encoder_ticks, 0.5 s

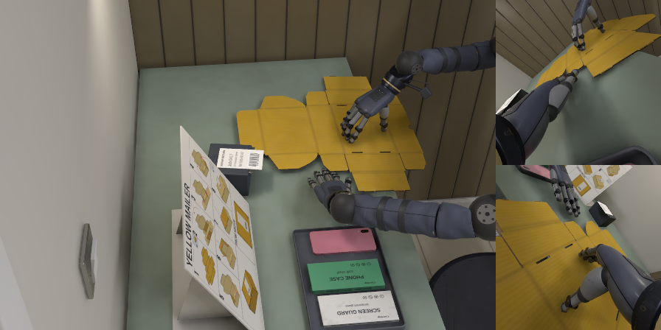R joints 15 26 -33 102 34 -57 -9, 507 -101 817, 10 4 -99, 73 67 10, 96, tips 15 -13 123, 21 106 124, 4 106 125, -13 107 122, -28 104 102. L joints 34 34 -45 62 104 -54 -82, 563 179 778, 8 -27 -96, -30 91 -28, 28, tips 56 -104 74, 27 -141 101, 5 -154 102, -18 -145 97, -39 -120 88. Torso joints 755. Base. Camera 502 1451 2017, 17 -74 -65, -98 -21 -1
2214,2342,1675,3207,2432,1403,1946,96,15,-13,123,21,106,124,4,106,125,-13,107,122,-28,104,102,2437,2431,1536,2752,3229,1430,1118,28,56,-104,74,27,-141,101,5,-154,102,-18,-145,97,-39,-120,88,755,0,0,2048

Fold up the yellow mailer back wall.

2143,2364,1692,3240,2397,1535,1924,96,15,-12,123,21,106,124,4,106,125,-13,107,122,-28,104,102,2460,2368,1517,2711,3190,1455,1136,28,56,-104,73,26,-143,97,5,-154,101,-18,-145,97,-40,-122,85,754,0,0,2048
